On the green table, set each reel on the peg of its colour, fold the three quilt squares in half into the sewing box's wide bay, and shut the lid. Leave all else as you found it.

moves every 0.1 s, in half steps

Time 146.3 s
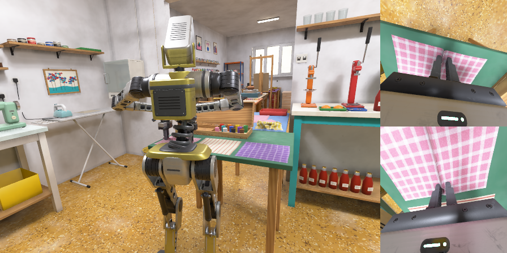C513 R496597559501600500547500588011e565533541 L453597583501600500547499588013e387527558

R502506499500500500496 L498506501500500500495
hold
R502506499500500500495 L500506500500500500495
hold
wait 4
R502500499 L499502503
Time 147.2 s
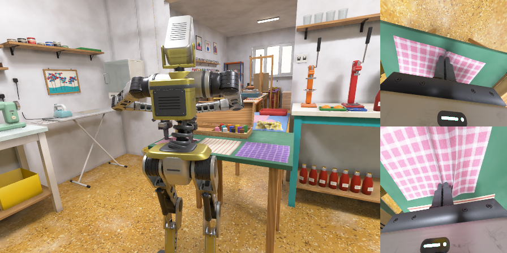C513 R496597559500600500547500588002e566533541 L453597583500600500547499588002e387527558

R502492499 L499494503
R501478502 L501480502
R500468500 L500468500
R502460499 L498460501498502501500
R503456501 L500458500
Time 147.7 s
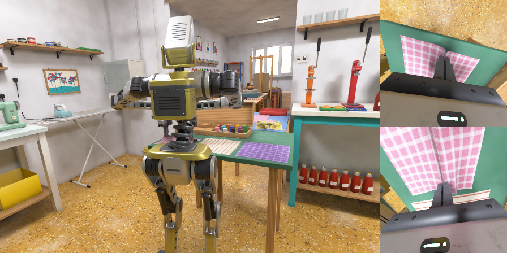C513 R496591559500600500547500588002e566530542 L453591583501600500547500588002e386524558

R502456504497502499500 L501456502
R502456504 L502456504
R503456505500500500500 L501456506
R505458506 L504456507
R506458508 L506458508
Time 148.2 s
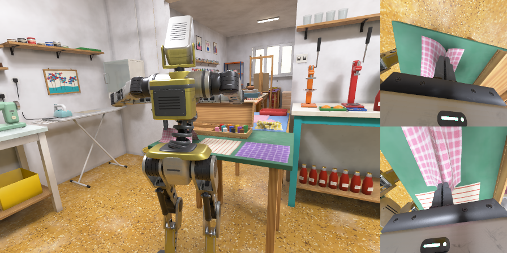C513 R497578560500600500548500588002e568525544 L454578584500600500548500588002e386520559

R507456510 L506458508
R507456510 L504458509
R507458510 L505458511
R507458510 L505458511
R507458510 L507458510
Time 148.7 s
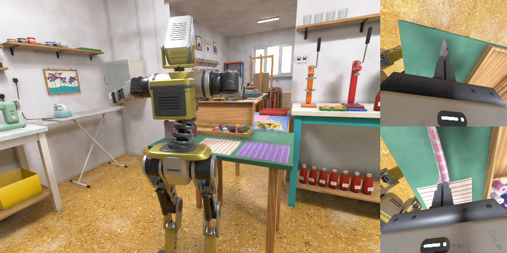C513 R499566563500600500548500588002e569518545 L456567586500600499548500588002e388517562

R507462510 L505460511
R507466510 L504466509
R505476506 L503476505
R504484503 L502484504
hold
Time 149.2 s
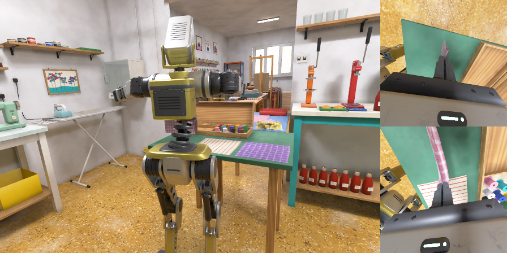C513 R500558565500600500548500588002e569514546 L457558588500600499548500588002e389514564

hold
hold
hold
hold
R500500500
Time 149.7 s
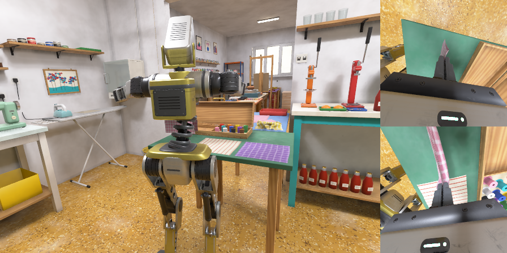C513 R500558565500600500548500588002e569514546 L457558588500600499548500588002e390514564

hold
hold
hold
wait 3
R503500501 L501500502
R506500508502500499500 L504498509502500499500
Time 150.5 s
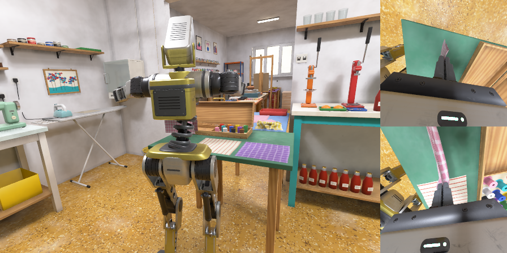C513 R500558565500600500548500588002e569514546 L457558588500600499548500588002e390514564

R513498518503500496500 L512498519504500498500
R522498531506500495500 L520496532507500496500
R529496546511500495500 L528496547512500496500e521496516
R537494556514500493500 L535496556515500495500e525492519
R539494561513500491500 L537494562516500492500e529498519
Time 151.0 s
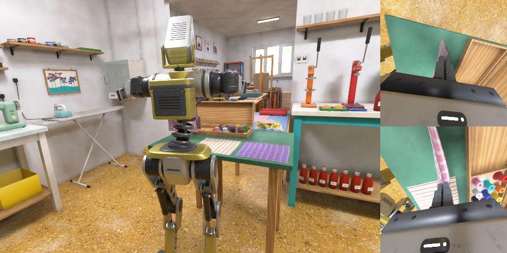C513 R507557575504600507547491588002e571511545 L463557598504600507548492588002e395514568

R541494565515500490500 L538494564516500492500
R541494565516500492500 L538496564516500492500
R541496565516500492500 L539496565516498492500
R541496565516500492500 L539496565516498492500
R541496565516500492500 L539496565516500492500
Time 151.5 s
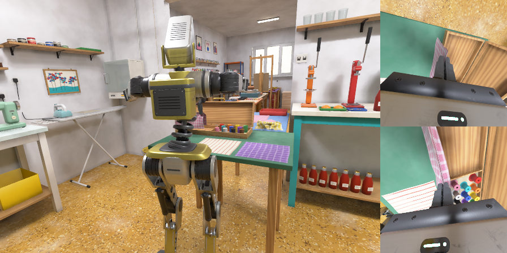C513 R516556590511597520546478586002e573508545 L473556614511598519546478586002e404515573

R541498565515500490500 L537498566516500492500
R540502567515500490500 L537500566516500492500
R537502566514500493500 L536502567516500492500
R537504566514500493500 L536504567516500492500
R537506566516500492500 L533506566514500493500
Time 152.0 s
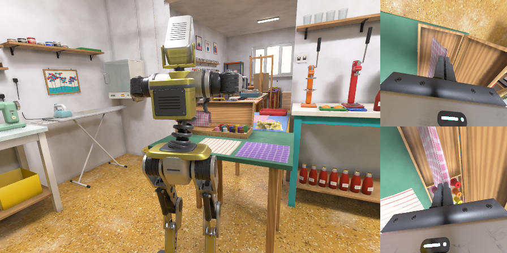C513 R528556610518592533544462581002e573507545 L484556633519592534544462581002e414516576

R536506567516500492500 L533506566515500495500
R535506565513500491500 L533506566516498492500e541498511
R537510564513500491500 L533510566516498492500
R535516561514500493500 L531516563514500493500
R529528550509500496500 L526528552509500496500
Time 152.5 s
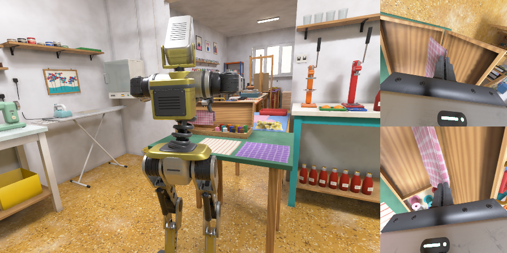C513 R537559627525586545541449576002e569508547 L494559651524586545541449576002e426517579

R521536539 L517536539
R512532525 L510532524
R509522513502500499500 L504522513
R504510504 L501512506
hold
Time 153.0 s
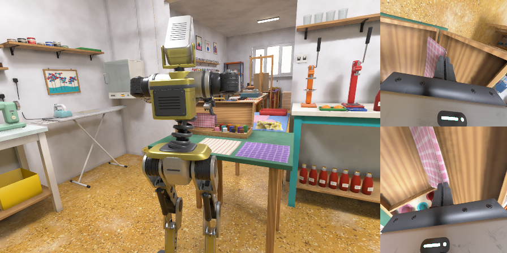C513 R541566634525585546540447575002e565511548 L497566657525585546540448575002e434519579

hold
hold
hold
hold
hold
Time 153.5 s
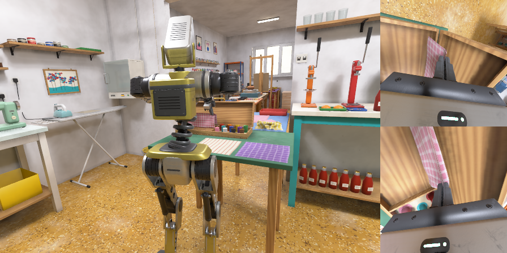C513 R541566634525585546540447575002e565511548 L497566657525585546540447575002e434519579

hold
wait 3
R499504498 L497502499
R497506495 L496506496
R495510489 L491510491
R493514486 L489514487502500499500
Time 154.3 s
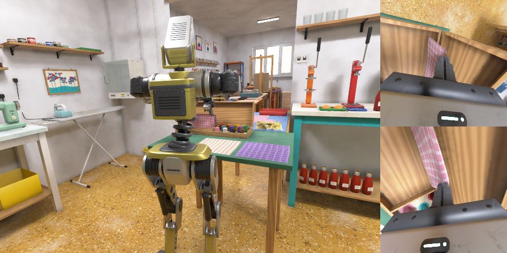C513 R540567632525585546540447575002e566512547 L496567655525585546540447575002e432520578

R492518484 L490516485
R491520482 L488520481
R490520480 L488520481
R490518480 L488520481
R490518480 L488520481499498503500
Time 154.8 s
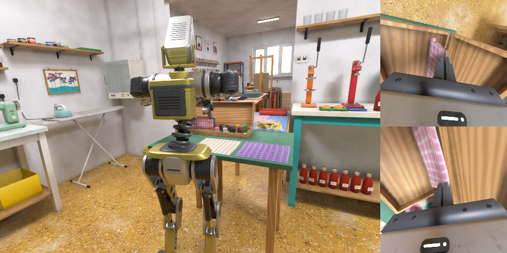C513 R537572627525585546540447575002e568514546 L493573650525585547540447575002e426524577

R490520480498500501500 L488520481
R490520480 L488520481498500501500
R490520480 L488520481
R490520480 L488518481
R493520481 L488520481
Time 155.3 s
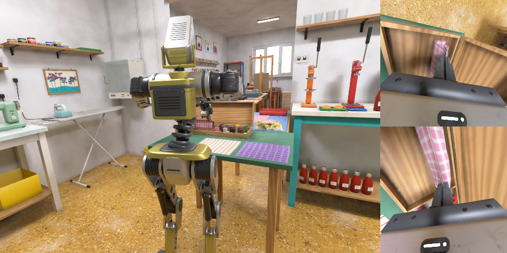C513 R534578622525585546540448575002e569517545 L490578645524585546540448575002e421526575

R493520481498500501500 L488520481498500501500
R491520482 L489520483
R491520482498500501500 L489522483
R490522480 L488522481499500503500
R490522480498500501500 L489520483497500504500
